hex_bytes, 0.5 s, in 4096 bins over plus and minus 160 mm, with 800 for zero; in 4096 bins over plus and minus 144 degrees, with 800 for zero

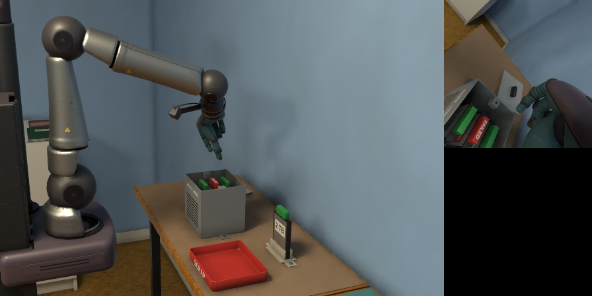R -16 432 1387, 28 95 10, -35 0 94, 36, tips 15 12 124, 15 81 125, 7 44 74, -10 40 66, -22 39 59. Camera 1493, 0 29 96, 100 -1 0

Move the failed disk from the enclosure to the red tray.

8D8812AB97FE8017FBA02800800800800800800800800800800800800800800800
